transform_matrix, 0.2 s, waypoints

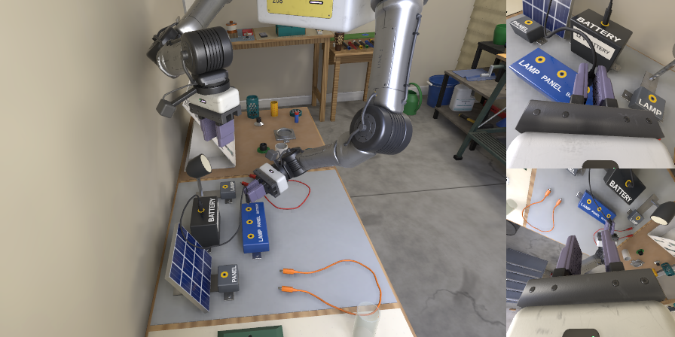R 492 87 364, 0 0 -100, 0 -100 0, 32. L 351 27 86, 94 -25 -24, -26 -96 0, 12. Base. Camera 889 556 697, -60 -57 -57, -66 75 -6
right matrix: 1.000 0.000 -0.003 0.492 0.000 -1.000 0.000 0.087 -0.003 0.000 -1.000 0.364; gripper: 0.032
left matrix: 0.229 -0.262 0.937 0.351 -0.067 -0.965 -0.254 0.027 0.971 -0.005 -0.238 0.086; gripper: 0.012
base: 0.000 0.000 0.000

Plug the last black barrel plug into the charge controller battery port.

right matrix: 1.000 -0.001 -0.003 0.492 -0.001 -1.000 0.000 0.086 -0.003 0.000 -1.000 0.364
left matrix: 0.231 -0.261 0.937 0.352 -0.068 -0.965 -0.252 0.027 0.971 -0.006 -0.241 0.086; gripper: 0.000
